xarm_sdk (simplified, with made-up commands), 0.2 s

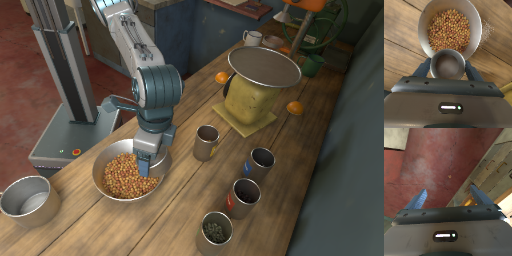R 725 -239 224, 0 0 -100, 0 100 0, 110. L 697 580 141, -1 -7 -100, -98 21 0, 82. Camera 999 625 576, -68 9 -73, 0 99 12
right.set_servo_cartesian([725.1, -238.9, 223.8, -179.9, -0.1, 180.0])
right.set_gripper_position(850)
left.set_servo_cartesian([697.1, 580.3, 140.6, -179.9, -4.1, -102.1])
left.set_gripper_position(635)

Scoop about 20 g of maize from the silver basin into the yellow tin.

right.set_servo_cartesian([724.9, -238.5, 224.2, -179.9, 0.0, 180.0])
left.set_servo_cartesian([696.3, 580.1, 141.3, -179.9, -4.1, -102.1])
left.set_gripper_position(588)
